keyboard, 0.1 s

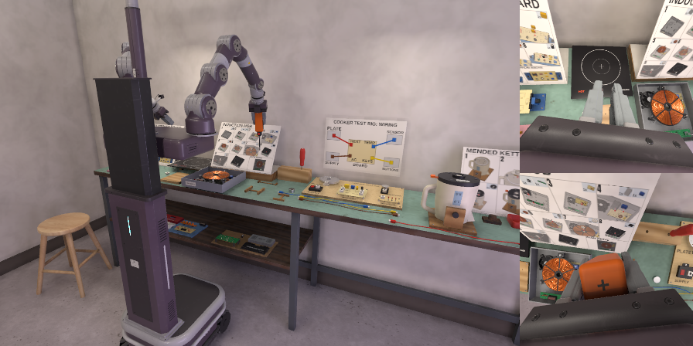R -4 225 1701, 7 93 37, 99 -2 -15, 46. L -542 244 1836, 44 70 56, 79 -1 -61, 16. Base. Camera 575, 0 29 96, 100 1 0

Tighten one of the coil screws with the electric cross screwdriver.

R> a22 f8 w1 q2 x10
